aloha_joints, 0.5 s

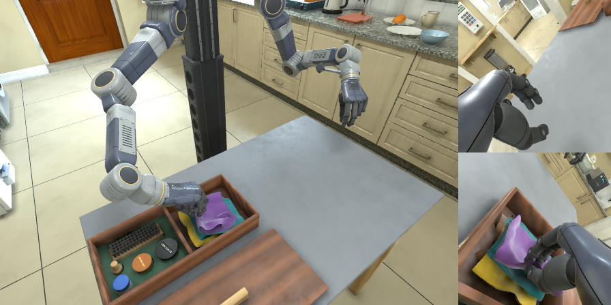R joints 54 67 -85 34 119 -85 -124, 529 -381 69, 20 15 -97, -4 99 14, 0, tips 15 43 122, 24 54 124, 7 54 123, -10 43 56, -22 42 51. L joints 68 31 -63 98 57 -66 -34, 519 223 142, 21 -15 -97, -79 56 -26, 31, tips 15 -24 124, 24 -70 125, 6 -70 125, -10 -40 66, -21 -39 59. Torso joints 636. Base. Camera 954 -519 654, -65 39 -65, 53 85 -3
[1.184, 0.533, -1.097, 1.710, 0.990, -1.154, -0.597, 0.32, 0.015, -0.024, 0.124, 0.024, -0.070, 0.125, 0.006, -0.070, 0.125, -0.010, -0.040, 0.066, -0.021, -0.039, 0.059, 0.949, 1.169, -1.484, 0.588, 2.077, -1.475, -2.161, 0.00, 0.015, 0.043, 0.122, 0.024, 0.054, 0.124, 0.007, 0.054, 0.123, -0.010, 0.043, 0.056, -0.022, 0.042, 0.051, 0.636, 0.000, 0.000, 0.000]

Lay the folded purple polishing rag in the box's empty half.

[1.184, 0.533, -1.097, 1.710, 0.990, -1.154, -0.597, 0.32, 0.015, -0.024, 0.125, 0.024, -0.070, 0.125, 0.006, -0.070, 0.125, -0.010, -0.041, 0.066, -0.022, -0.039, 0.059, 0.918, 1.153, -1.472, 0.506, 2.073, -1.488, -2.218, 0.00, 0.017, 0.056, 0.117, 0.022, 0.047, 0.122, 0.006, 0.049, 0.120, -0.011, 0.043, 0.056, -0.021, 0.041, 0.052, 0.636, 0.000, 0.000, 0.000]
